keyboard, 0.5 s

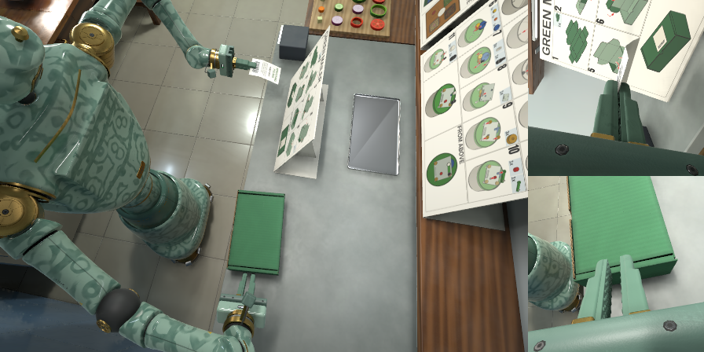R -75 809 27, 7 67 73, 99 1 -11, 11. L -75 823 757, 98 12 -16, -12 99 2, 0. Base. Camera 975, -4 93 37, 100 4 0

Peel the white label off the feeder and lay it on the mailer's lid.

L> a20 r3 s131 q1 j1
